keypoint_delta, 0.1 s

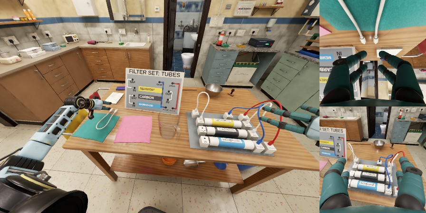R 420 253 252, -5 37 93, 100 0 5, 112, tips 18 -67 131, 19 66 131, -19 66 131, -19 -66 131. L -367 482 563, 22 67 71, -96 0 29, 25, tips 19 21 131, 19 -20 131, -19 -21 131, -19 21 131. Base. Head 17 41. Camera 563, 0 66 75, 100 0 0

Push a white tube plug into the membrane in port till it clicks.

R500500500500500501500500501t500501500i500500499r500500500 L502528522489500502498500503t500500500i500500500m500500500r500500500 B500500500
